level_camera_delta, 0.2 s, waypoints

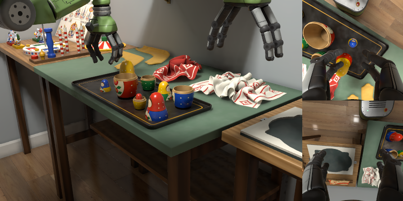R 196 164 733, 0 100 0, -68 0 73, 126, tips 18 -74 147, 18 74 147, -18 74 147, -18 -74 147. L -167 284 1160, 0 100 -1, -90 1 45, 46, tips 18 31 147, 18 -31 146, -18 -31 146, -18 31 146. Camera 399, -1 36 93, 100 3 0

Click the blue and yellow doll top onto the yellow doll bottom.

R500500500 L500500500500499500501t500500500i500500500m500500500r500500500
